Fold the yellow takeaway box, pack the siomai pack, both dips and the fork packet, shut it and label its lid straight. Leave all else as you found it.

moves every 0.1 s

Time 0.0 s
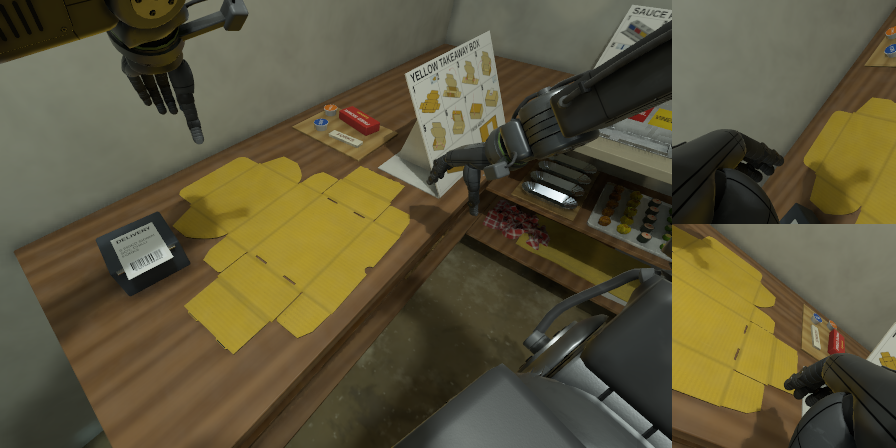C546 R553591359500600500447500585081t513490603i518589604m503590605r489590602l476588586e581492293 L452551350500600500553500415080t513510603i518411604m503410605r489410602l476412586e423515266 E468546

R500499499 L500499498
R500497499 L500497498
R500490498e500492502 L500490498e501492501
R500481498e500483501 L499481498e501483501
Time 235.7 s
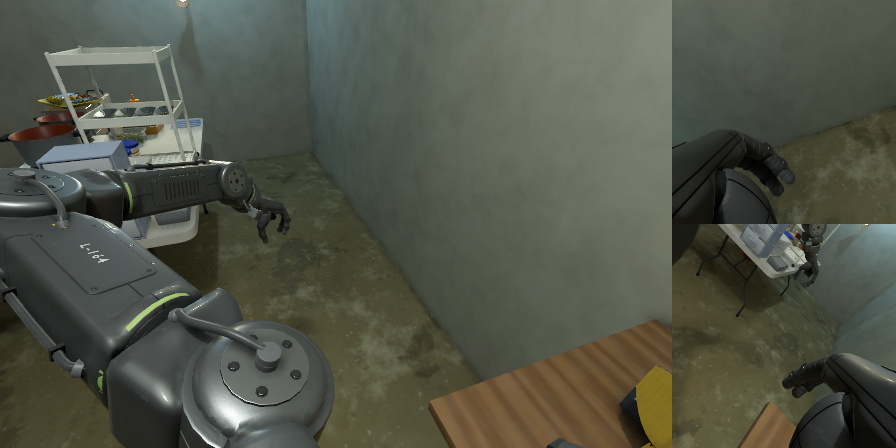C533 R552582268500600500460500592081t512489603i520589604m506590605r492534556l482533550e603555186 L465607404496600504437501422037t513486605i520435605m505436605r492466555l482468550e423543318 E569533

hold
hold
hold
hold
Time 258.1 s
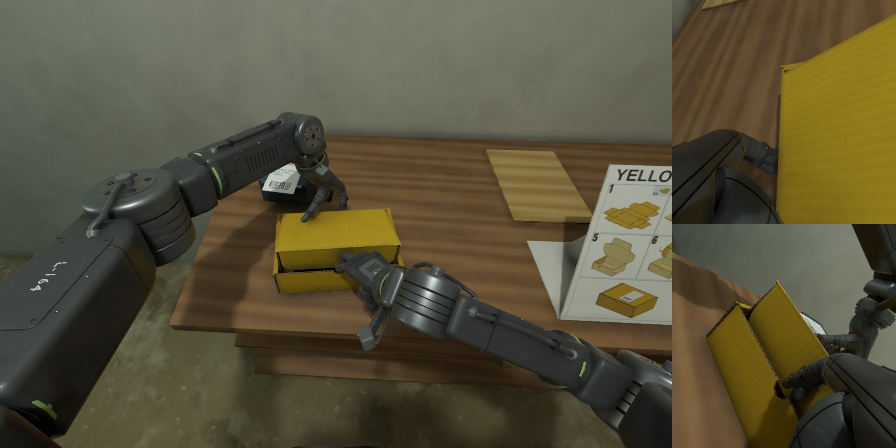C551 R511629321496598518444483581081t513490603i520589604m506588606r492534555l482533550e596607271 L496631366479590461426460446080t514520599i521412605m505410605r492466556l482467550e446570311 E500550

Rm498508498 Lt499476508i500500499
Rm498509498 Lt499475507
Lt499473507
Lt499472507i500498499
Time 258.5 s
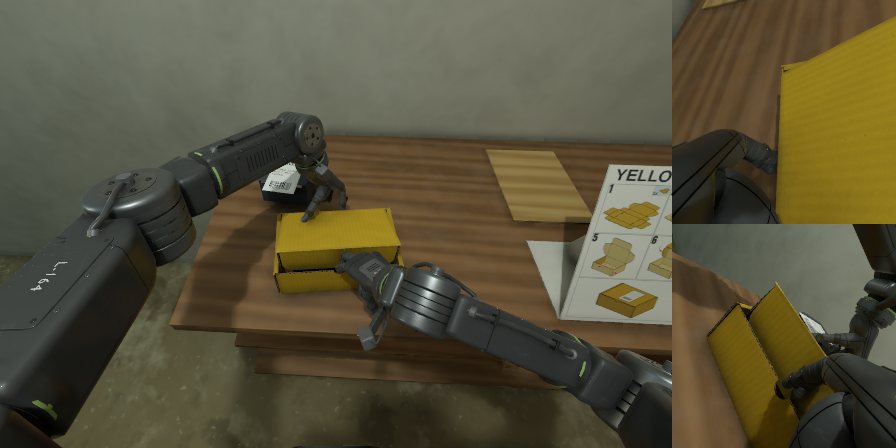C551 R511629321496598518444483581081t513490603i520589604m506589606r492534555l482533550e596607271 L496631366479590461426460446080t514518600i520413605m505410605r492466556l482467550e446570312 E500550

Rm498509497 Lt498471507
Lt498470506
Lt498468506i501497499
Lt499468506
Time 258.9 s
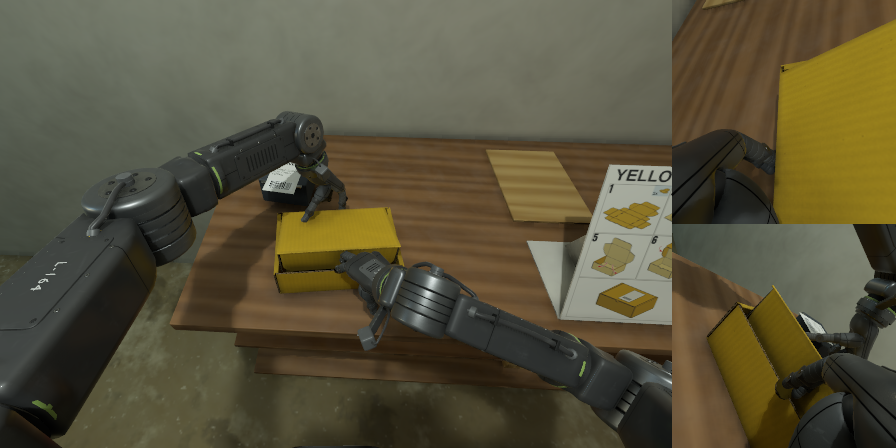C551 R511629321496598518444483581081t513490603i520589604m506589606r492534555l482533550e596607271 L496631366479590461426460446080t512515602i519411604m505410605r492466556l482467550e446570312 E500550

Lt499468505
Rm497509497 Lt500468505
Lt500468505i502500500
Rm497510497
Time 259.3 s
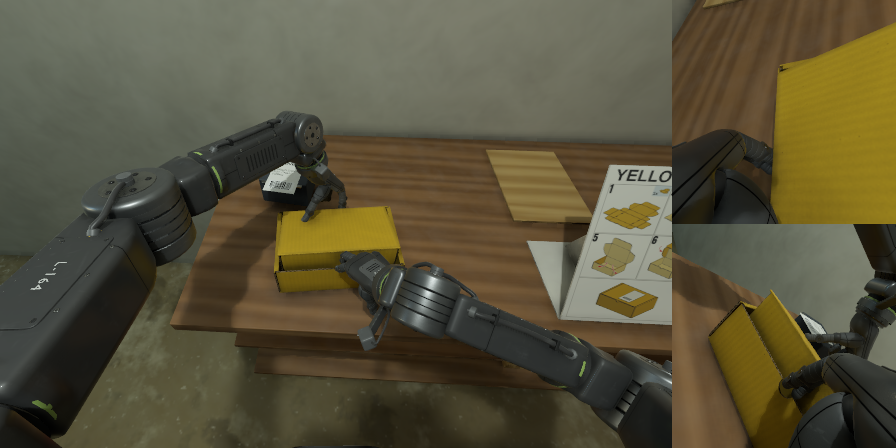C551 R511629321496598518444483581081t513490603i520589604m506588606r492534555l482533550e596607271 L496631366479590461426460446080t511513602i519409604m505410605r492466556l482467550e446570312 E500550

Lt501468505i503501501
R502496496501498500500 L501507498503500497500t501469505
R504493487502494501500m497511497 L500505497504499495500i503502501
R508485487500487499500 L499504496506498493500t501471504
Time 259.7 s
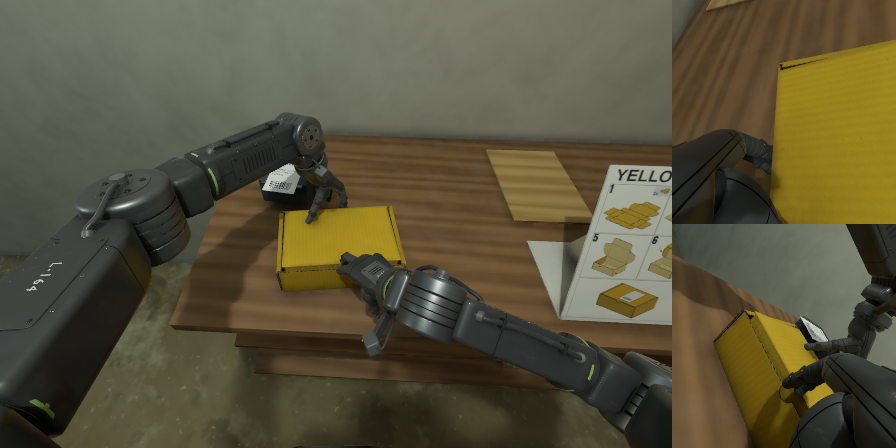C551 R512627318495598519441481579081t513490603i520589604m503596604r492534555l482533550e598606270 L496631366481591463426462444079t513501606i520407603m505410605r492466556l482467550e444570311 E500550

R510477493497480495500m499506498 L498501496506498492500t500479502i502506502
R510476507493476490500m502494502 L498499495506499492500t500485501
R508483521490476486500m502492502e504462541 L498499495506499493500t500489501i501505502
R506494527490480486500m502493502e497464541 L498500496506498493500t499493501
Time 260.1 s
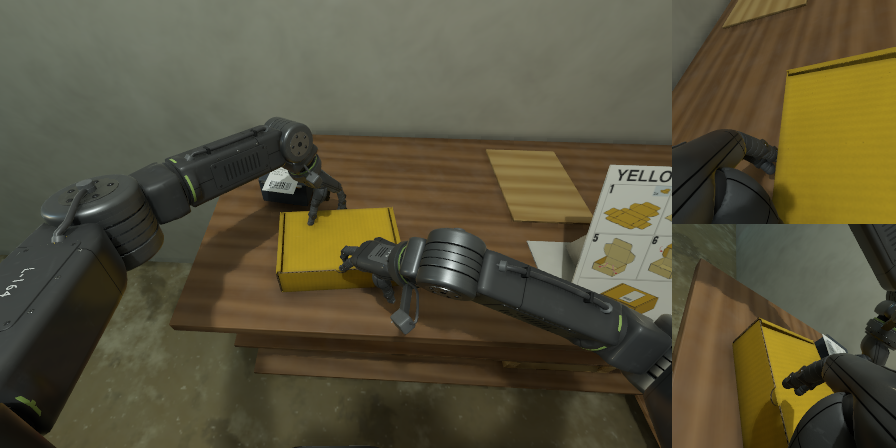C551 R516621322503599511421496561081t513490603i520589604m505592605r492534555l482533550e602596278 L495630365489595469425472441074t513496607i520410604m505410605r492466556l482467550e436571310 E500550

R504504525492485488500m501496501e493473532 L498500496506498493500t499496500i501504501
R502512516495491492500e494487518 L498491496505498494500t499499500i501504501
R501518508 L498478498t500501500
R500516502 L498465501t500505499
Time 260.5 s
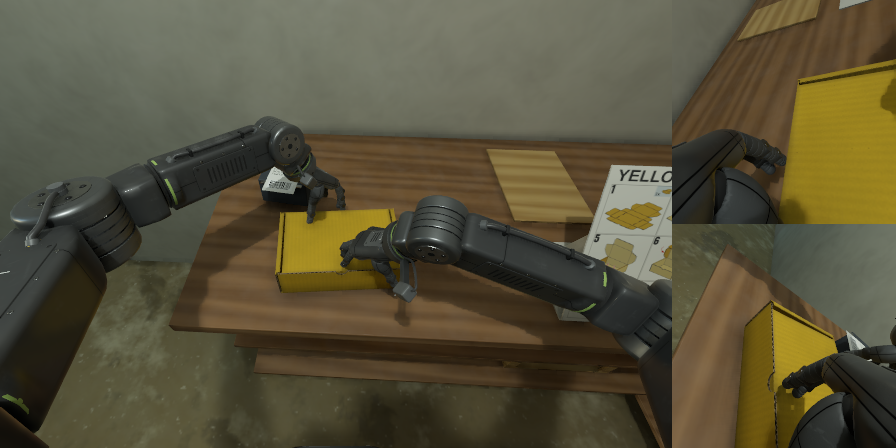C551 R517625327511599505415507552081t513490603i520589604m505590605r492534555l482533550e601589285 L495625364495596474425479438072t512497606i521414605m505410605r492466556l482467550e430570308 E500550

L499458503t500511498i500499500e498480504
R504496502502498503500 L499466503t500512497i499497499e500481504
R511482508504494507500 L500480502
R517473513506490510500
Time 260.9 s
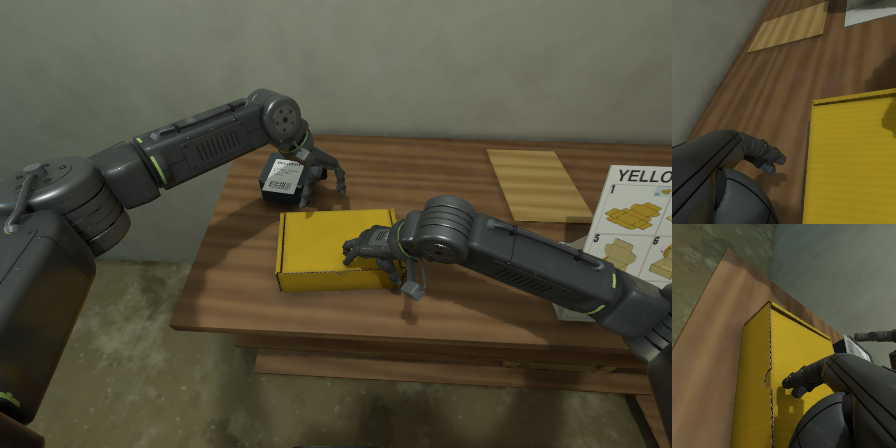C551 R519624329506599508412502548081t513490603i520589604m505590605r492534555l482533550e603589284 L495615366495597474425480438080t512509604i521411604m505410605r492466556l482467550e428564309 E500550

R519468515506489512500
R515474512505491510500
R509484507
hold
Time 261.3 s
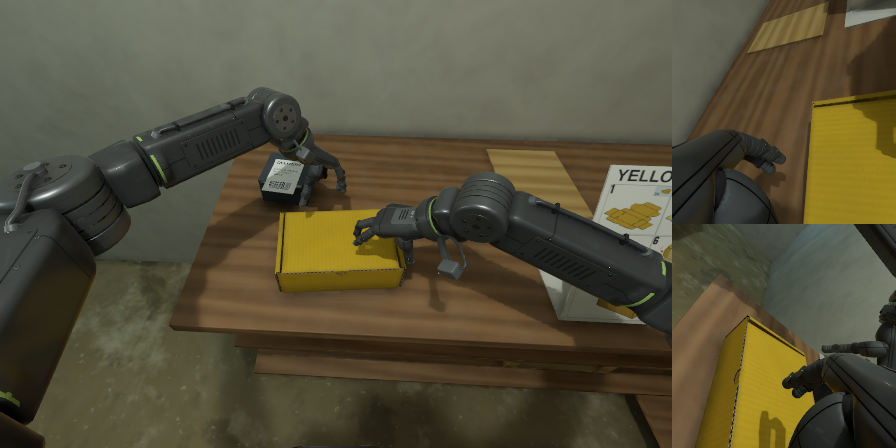C551 R523616333495599514409490539081t513490603i520589604m505590605r492534555l482533550e609583280 L495615366495596474425479438080t512510603i520411604m505410605r492466556l482467550e428564309 E500550

R500499500501500501500
R499500499
hold
hold
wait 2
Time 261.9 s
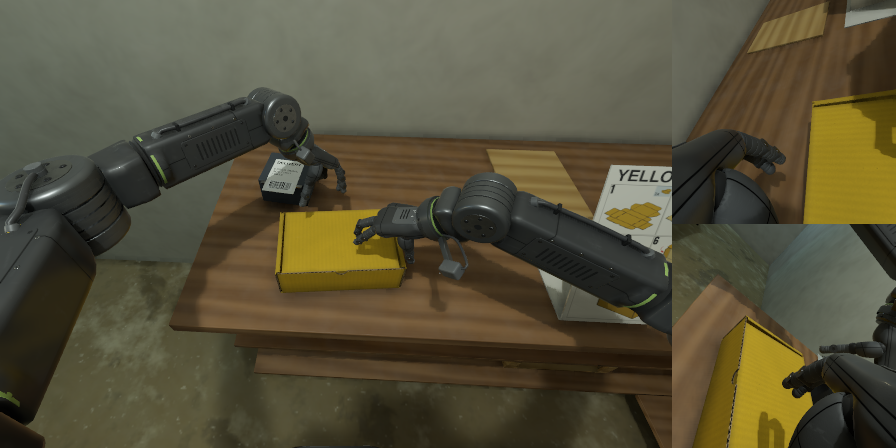C551 R523616333494599514409489539081t513490603i520589604m505590605r492534555l482533550e610583280 L495615366495596474425479438080t512510603i520411604m505410605r492466556l482467550e428564309 E500550

R499501498 L498499498
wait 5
R499499499
hold
hold
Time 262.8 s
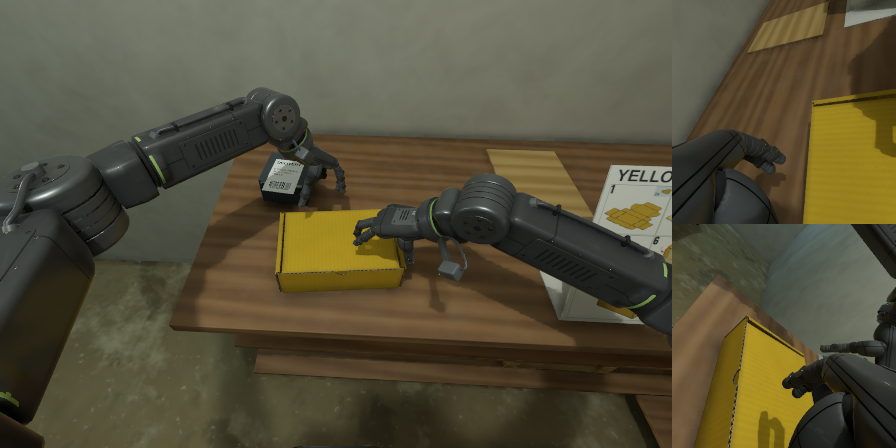C551 R523616333494599514409489539081t513490603i520589604m505590605r492534555l482533550e610583280 L495615366495596474425479438080t512510603i520411604m505410605r492466556l482467550e428564309 E500550

hold
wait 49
R502498510499496498500t500502501i500498501m500498500 L488497497508491498500t500495501i499505501m500502500
R505496521498492496500t500507501i500492501m500492500 L476495494516482497500t500489501i499512501m500508500
R506494529498489495500t500511501i500488501m500488500 L467493491522475495500t500485501i500516501m500512500
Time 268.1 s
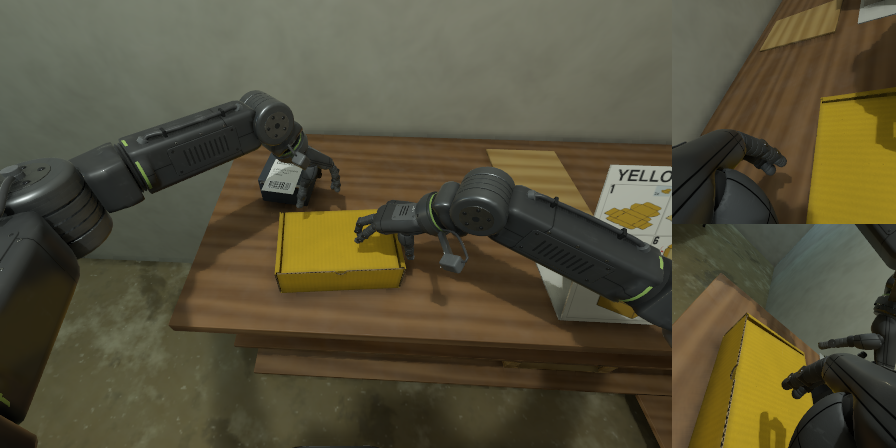C551 R524616336496599513407491536081t513492604i520586605m505587605r492534555l482533550e608583282 L491615366498598482431486429077t512505604i520416605m505413605r492466556l482467550e420564306 E500550

R507493531498488495500t500512501i500488500m500488500 L465492489523474494500t500488500i500513500m500512500
R507492531498488496500t500512500i500490500m500488500 L467492488523474494500t500490500i500513500m500512500
R508493531498489496500t500511500i500489500m500488500 L468493489523474494500t500488500i500511500m500512500
R508493531499489496500t500511500i500490500m500489500 L469493490523473495500t500494500i500505500m500512500
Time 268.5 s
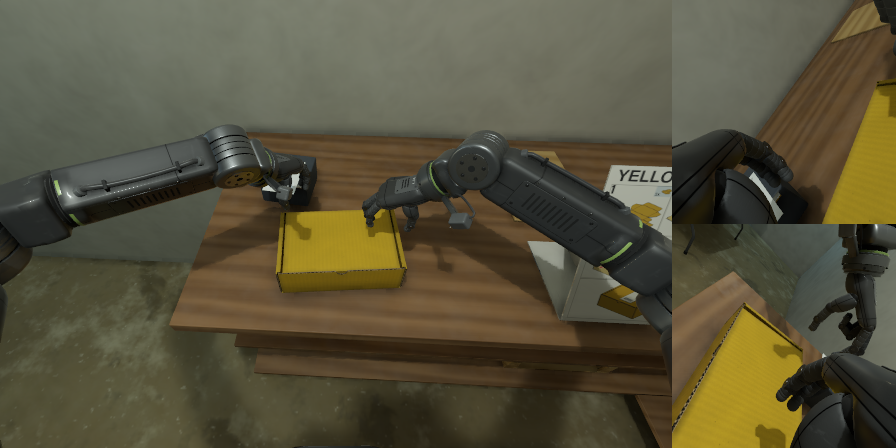C551 R527613347499600509402497522051t513507605i520571606m505571605r492534555l482533550e603580289 L480612363506599511457513411045t512490605i520434605m505429605r492466556l482467550e404565296 E500550

R508494529499490495500t500504500i500499500m500499500l500500499 L468493491523473495500t500495500i500503500m500505500
R505495520500493497500t500509499i500497499m500497499r500500498l500500498 L466494493524475494500t500501500i500500501m500502500
R502497509500496498500t500502500i500498500m500497500r499500500l501500500 L465496496525479493500t501496500i500503500m500501500r500500499l501500499
Rt500502500m500497500 L466502505523495493500t500499500i500501500m500503500l501500500
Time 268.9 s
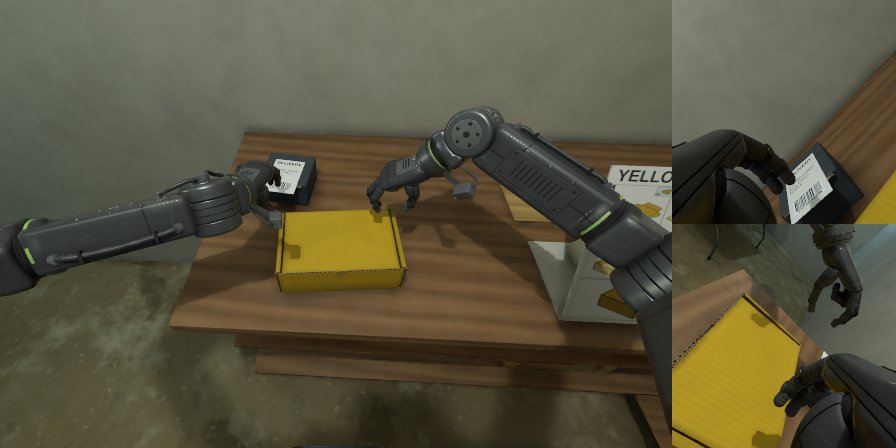C551 R529612355502600508401501512037t513516604i520565605m505565605r492534554l482533549e598578295 L468610362505591541486541410038t512486605i520436606m505435605r492466556l482467550e396573286 E500550

Rt500507499i500494499m500494499r500500499l500500499 L468507514519513494500t500496499i500503499
Rt499500500i500499500m500499500r500500501l500500501 L470512521515526496500t500499500i500499500
Rt500499500 L473514522511530497500i500499500
Rr500500501l500500501 L482511515507523498500t500501500i500499500
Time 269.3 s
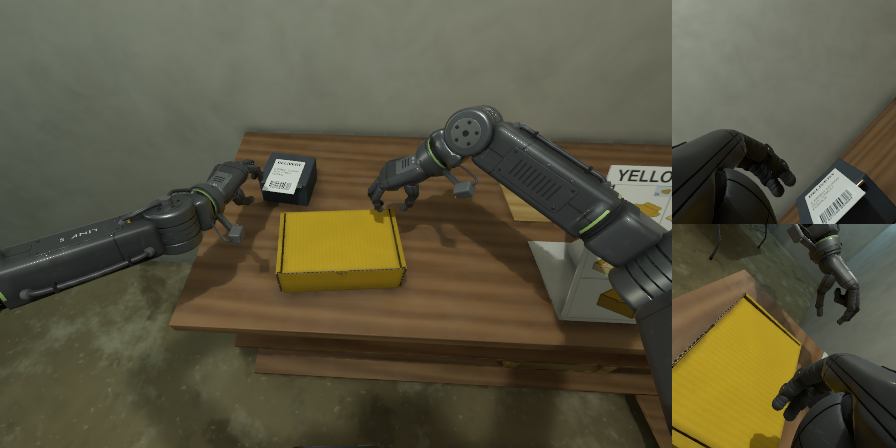C551 R529612356503600509401502512033t512517604i520563605m505562605r492534555l482533550e598578295 L459612368522580555471559425033t513483605i520437605m505438605r492466555l482467550e389575276 E500550

Rt500498500m500501500
hold
hold
hold
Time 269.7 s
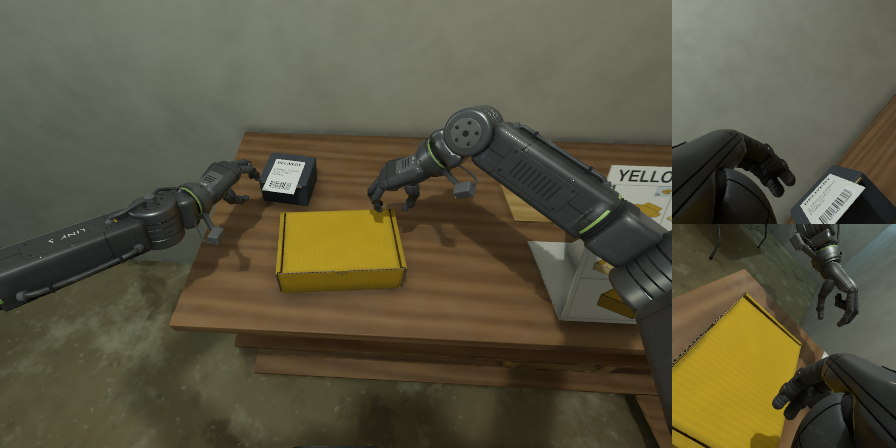C551 R529612355503600509401502512036t513515604i520563605m505563605r492534556l482533550e598578295 L457614370529579555464562430034t513484604i520437605m505438605r492466555l482467550e388576275 E500550

hold
hold
R501499499 L500500500
hold
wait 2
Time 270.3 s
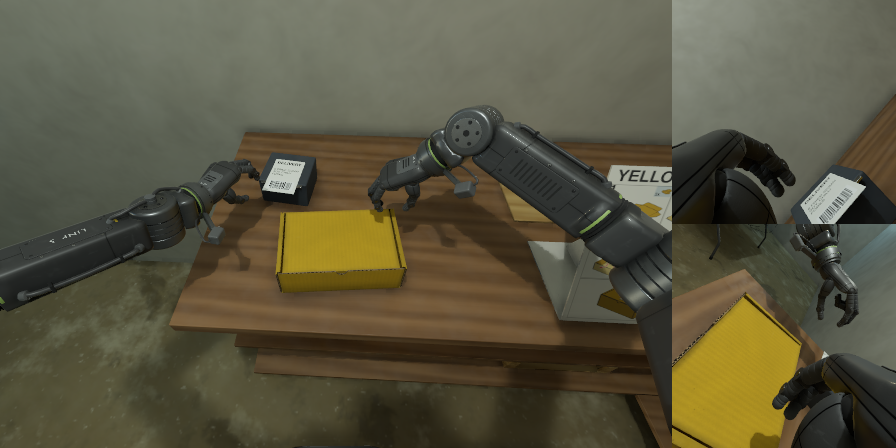C551 R529612355503600509401502512036t513515604i520563605m505563605r492534556l482533550e598578295 L457614370529579555464562430034t513484604i520437605m505438605r492466555l482467550e388576275 E500550

L506512505508500497500
L510525510515501493500
L511536513519501490500
L504541513518499490500
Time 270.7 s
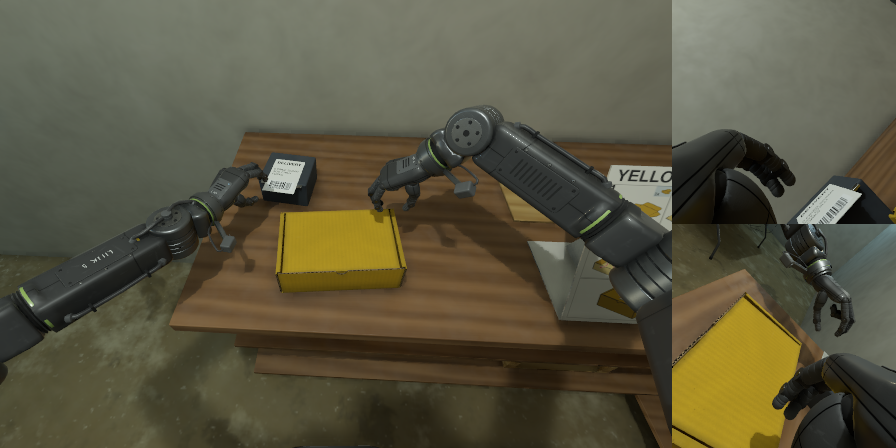C551 R529612355503600509401502512036t513515604i520563605m505563605r492534556l482533550e598578295 L461619374535568564467573441034t513484604i520437605m505438605r492466555l482467550e397595271 E500550

L500538514513496493500
R501499499 L502529516508496496500
L509515520
L513507523502499498500
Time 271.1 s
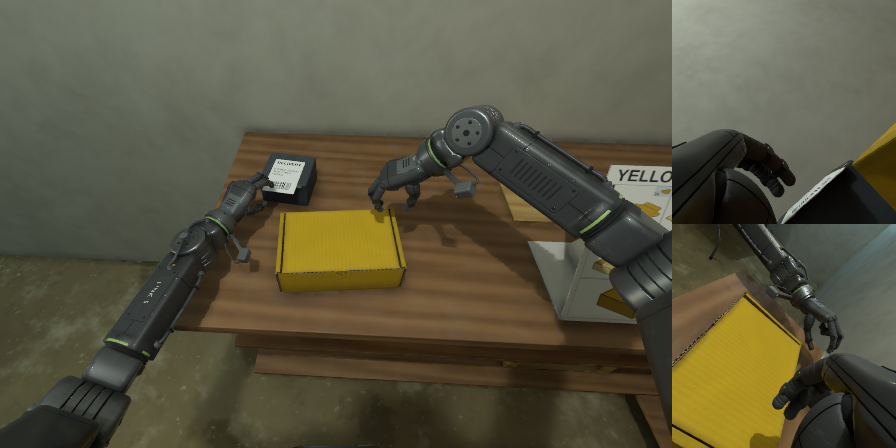C551 R529612356503600509401502512036t513515604i520563605m505563605r492534556l482533550e598578295 L461629380538558573473582449034t513484604i520437605m505438605r492466555l482467550e422617266 E500550

L510502517501499499500
L506500509
hold
hold
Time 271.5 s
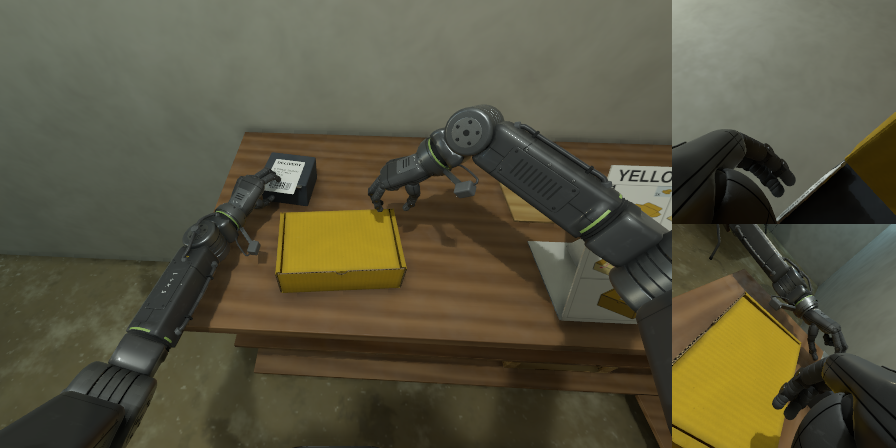C551 R529612355503600509401502512036t513515604i520563605m505563605r492534556l482533550e598578295 L465630385538556574474583450034t513484604i520437605m505438605r492466555l482467550e428616270 E500550

hold
Lt500498500i500501500m500502500
Lt500495500i500504500m500505500
hold
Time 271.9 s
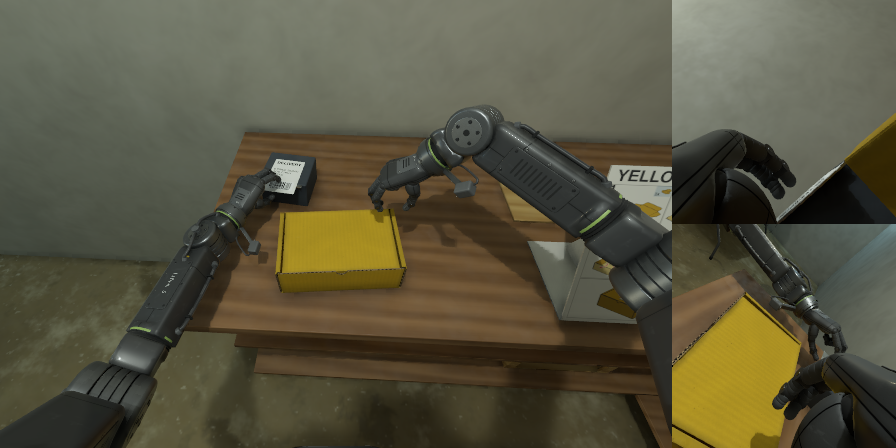C551 R529612356503600509401502512036t513515604i520563605m505563605r492534556l482533550e598578295 L465630386538556574474583450028t513481604i520440605m505441605r492466555l482467550e428617270 E500550

Lt500496500i500504500m500505500
Lt500496500i500504500m500505500
Lt500496500i500504500m500505500
Lt500496500i500504500m500505500
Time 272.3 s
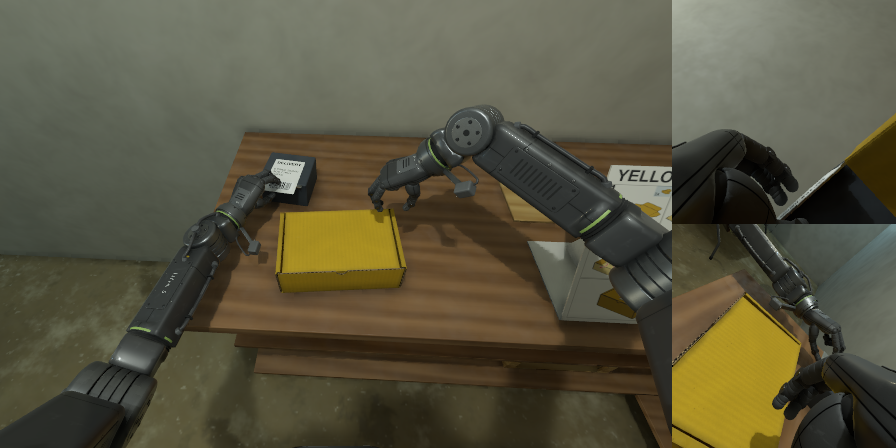C551 R529612356503600509401502512036t513515604i520563605m505563605r492534556l482533550e598578295 L465630385538556574474583450018t513477604i520444605m505447605r492466555l482467550e428617270 E500550

Lt500496500i500504500m500505500
Lt500496500i500504500m500505500
Lt500496500i500505500m500505500
Lt500496500i500505500m500505500
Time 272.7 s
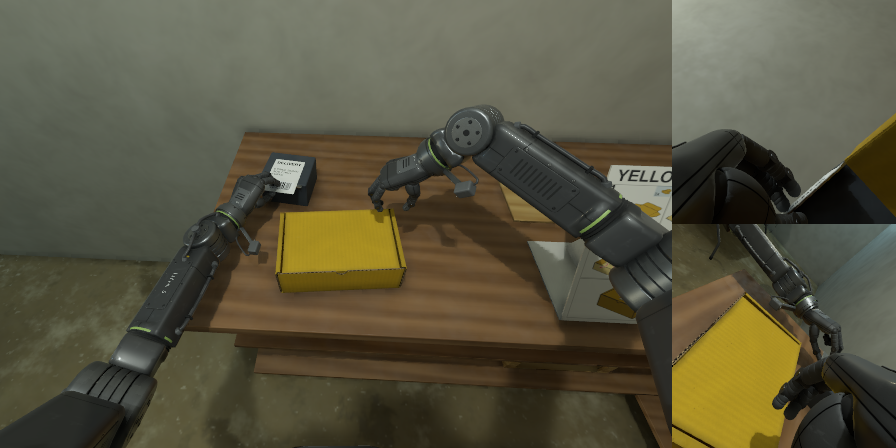C551 R529612356503600509401502512036t513515604i520563605m505563605r492534556l482533550e598578295 L465630385538556574474583450008t513472604i520450605m505453606r492466555l482467550e428617270 E500550

Lt500496500i500505500m500505500
Lt500496500i500505500m500501499
Lt500495500i500505500
Lt500499500i500504500m500502499
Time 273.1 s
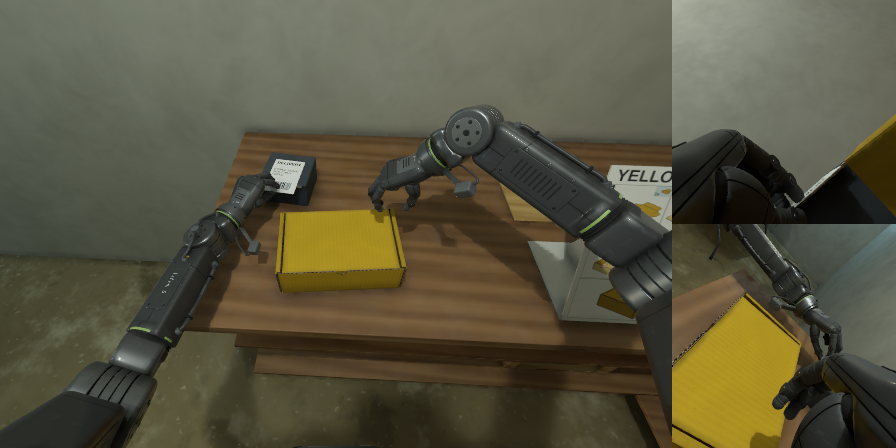C551 R529612356503600509401502512036t513515604i520563605m505563605r492534556l482533550e598578295 L465630386538556574474583450003t513469605i520454606m505453605r492466555l482467550e428617270 E500550

Lt500495498i499502499m500505499l500500499
Lt501489495i498504497m500507497r500500498l500500498
L500500499t501484494i498506497m500509496
Lr500500497l501500498
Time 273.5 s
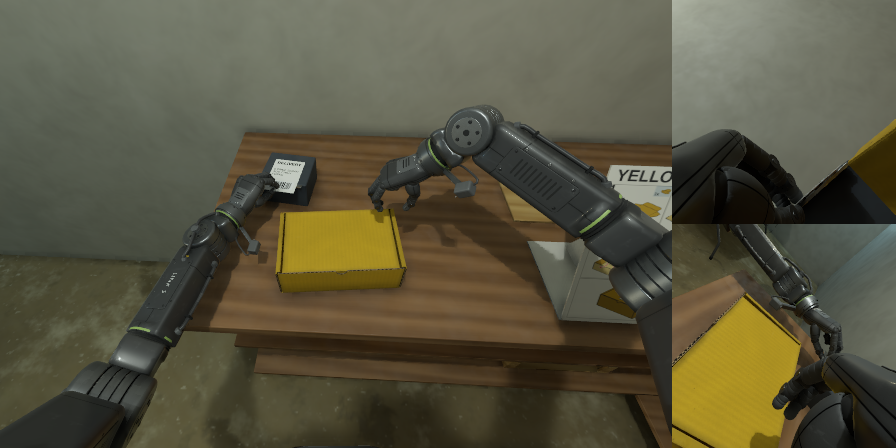C551 R529612356503600509401502512036t513515604i520563605m505563605r492534556l482533550e598578295 L465629386538556574474583450000t513467604i519455605m506454606r492466553l482467548e428617270 E500550

Lt501488496l501500498
Li499506497m498510495r500500498
Lr500500498l500500498
L500501499r500500498l500500498
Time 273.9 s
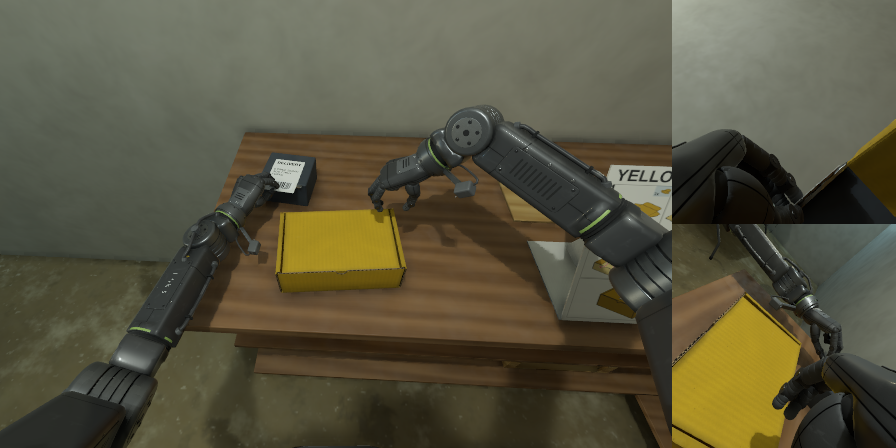C551 R529612356503600509401502512036t513515604i520563605m505563605r492534556l482533550e598578295 L465629386538556574474583450000t512466604i519455604m505454606r492467551l482467546e428617270 E500550

L500501499500500500500
Lr500500498l500500498
hold
hold
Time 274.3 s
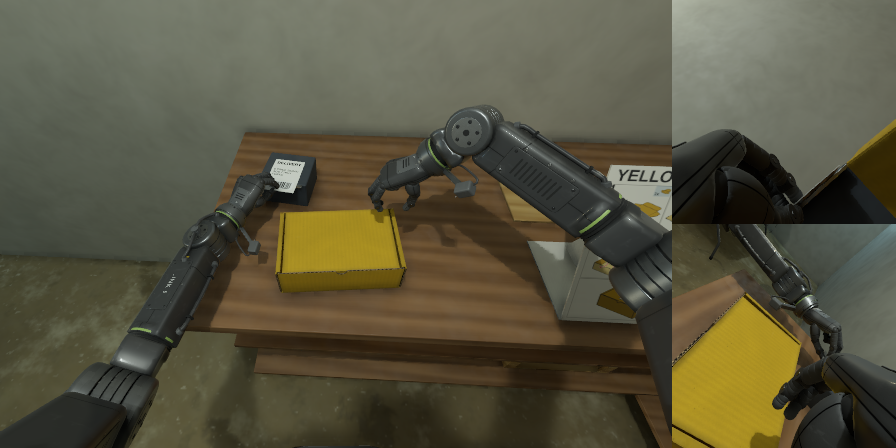C551 R529612356503600509401502512036t513515604i520563605m505563605r492534556l482533550e598578295 L465629386538555574475583451000t512466604i519455604m504454606r492467549l482467544e428617270 E500550

L499495498
L499488497r500499499l500499499
L498480496
L497475494
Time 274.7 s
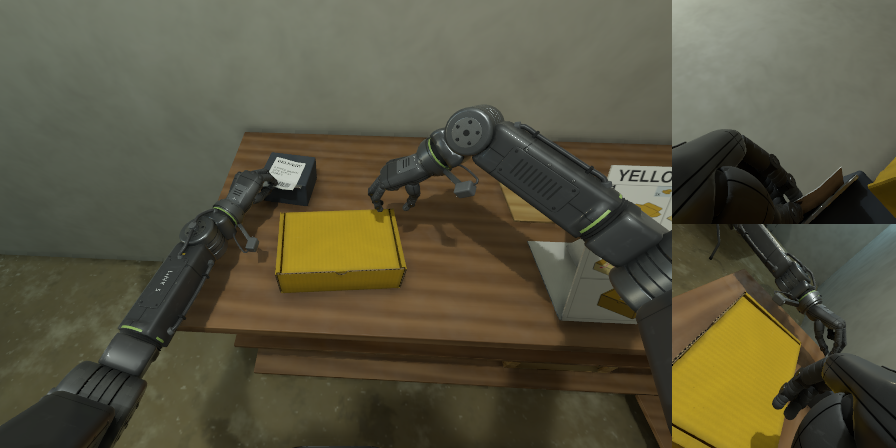C551 R529612355503600509401502512036t513515604i520563605m505563605r492534556l482533550e598578295 L464625385538556574474583450000t513465603i519457604m504458604r492466548l482466543e424616269 E500550

L495468490m500505498r500499499l500499500
L494462485
L501461476500498499500
L513466467500496498500
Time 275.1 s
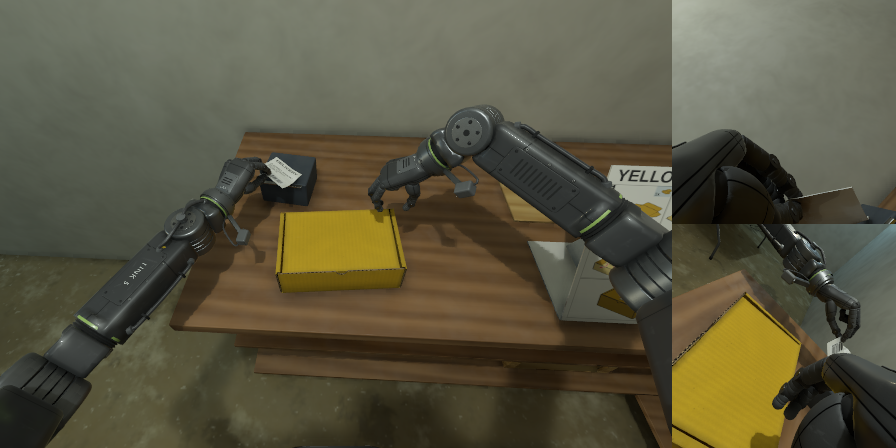C551 R529612356503600509401502512036t513515604i520563605m505563605r492534556l482533550e598578295 L464613379536556575476583450000t513464603i519457604m504459604r492465547l482465543e410608269 E500550

L528478459501493496500t500491496m500503498r499499500
L540489454501491496500e498504488
L547497452501489495500e514518487
L550499452501488495500
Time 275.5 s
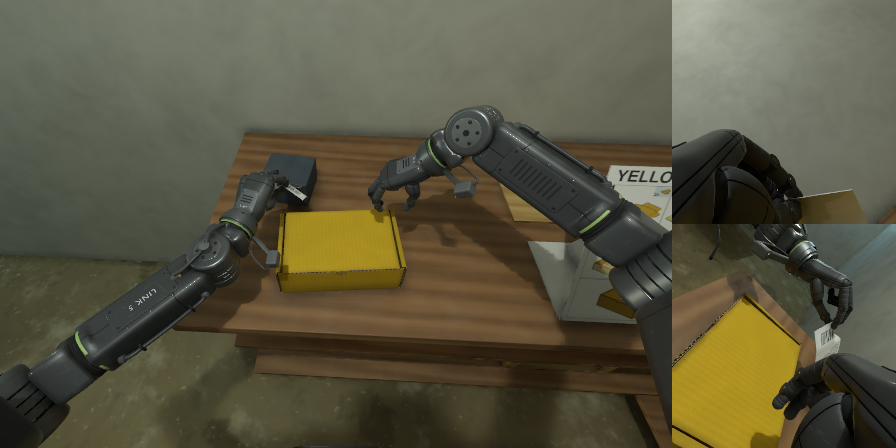C551 R529612356503600509401502512036t513515604i520563605m505563605r492534556l482533550e598578295 L477609364530553579486584448000t513464603i519457604m504459604r491464547l482465543e405607265 E500550

L550500453501488495500
L550500453501488495500
L548501454501488496500e549531480
L545505457501489496500
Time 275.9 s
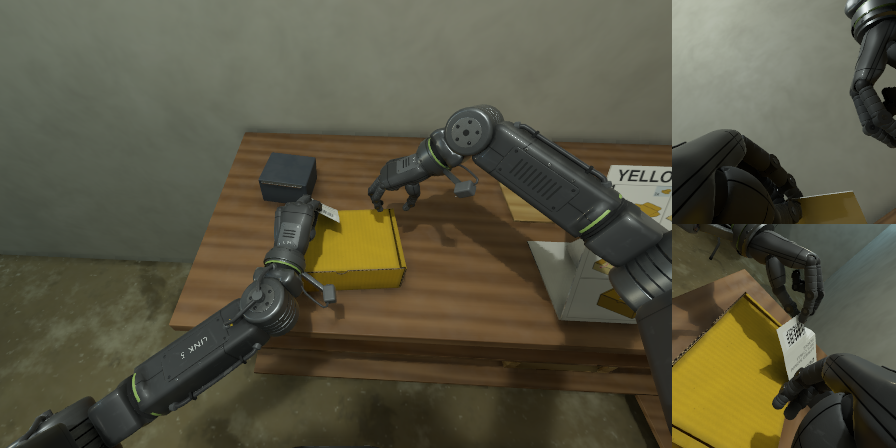C551 R529612356503600509401502512036t513515604i520563605m505563605r492534556l482533550e598578295 L494609348521551583498585448000t513464603i519457604m504459604r491464547l482465543e420618258 E500550

L532513468501492497500
L518522481501496498500
L506527488502499499500
L501527489503500499500m501502499
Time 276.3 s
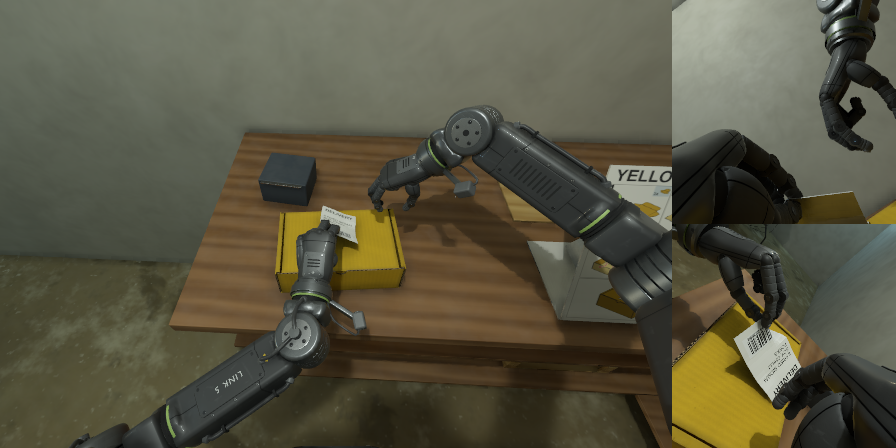C551 R529612356503600509401502512036t513515604i520563605m505563605r492534556l482533550e597578295 L500615341518550585503586449000t513464603i519457604m504459604r491464547l482465543e429624252 E500550

L499519491
hold
hold
L500500499
